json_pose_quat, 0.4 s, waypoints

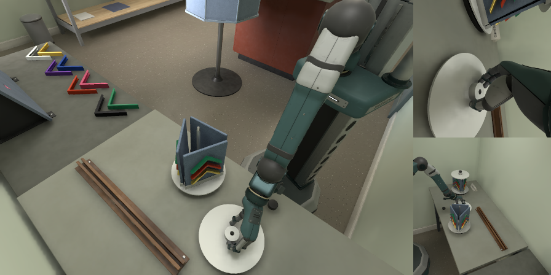R 646 251 36, 37 -26 -89, 57 82 0, 44, tips 15 16 125, 21 75 126, 4 75 125. Base. Camera 837 381 706, -35 -56 -75, -86 51 3
{"arm": {"position": [0.646, 0.251, 0.036], "rotation": [0.223, 0.291, 0.928, -0.070], "gripper": 0.044, "thumb": [0.015, 0.016, 0.125], "index": [0.021, 0.075, 0.126], "middle": [0.004, 0.075, 0.125]}, "base": [0.000, 0.000, 0.000]}

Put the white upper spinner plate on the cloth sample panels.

{"arm": {"position": [0.646, 0.251, 0.034], "rotation": [0.224, 0.292, 0.927, -0.070], "gripper": 0.023, "thumb": [0.016, 0.033, 0.122], "index": [0.020, 0.059, 0.123], "middle": [0.004, 0.067, 0.124]}}
